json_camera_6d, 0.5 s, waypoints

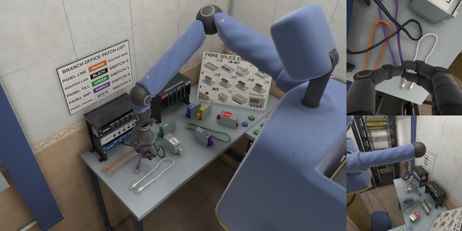R -133 186 1444, -1 74 67, 90 29 -32, 0, tips 0 -13 159, 15 6 161, -15 13 160. Base. Camera 1205, 1 -74 -67
{"arm": {"position": [-0.133, 0.186, 1.444], "rotation": [0.432, -0.601, 0.673, 0.902, 0.292, -0.318], "gripper": 0.000, "thumb": [0.000, -0.013, 0.159], "index": [0.015, 0.006, 0.161], "middle": [-0.015, 0.013, 0.160]}, "base": [0.000, 0.000, 0.000]}

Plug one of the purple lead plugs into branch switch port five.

{"arm": {"position": [-0.133, 0.133, 1.429], "rotation": [0.841, -0.363, 0.402, 0.541, 0.561, -0.626], "gripper": 0.000, "thumb": [0.000, 0.002, 0.149], "index": [0.015, -0.006, 0.153], "middle": [-0.015, 0.000, 0.153]}, "base": [0.000, 0.000, 0.000]}
